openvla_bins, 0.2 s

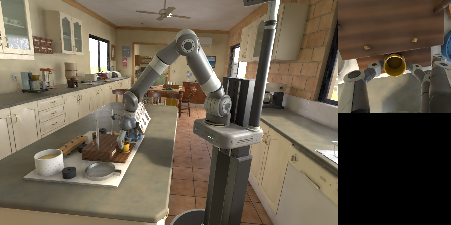R -256 179 1102, -22 93 29, 27 -23 93, 51, tips 0 -38 176, 30 107 171, 0 36 178, -30 95 176. Base. Camera 1426, 5 -97 -24

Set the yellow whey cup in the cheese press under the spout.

128 132 129 128 128 128 60 128 128 128 128 128 128 128 128 128 128 128 128 128 128 128
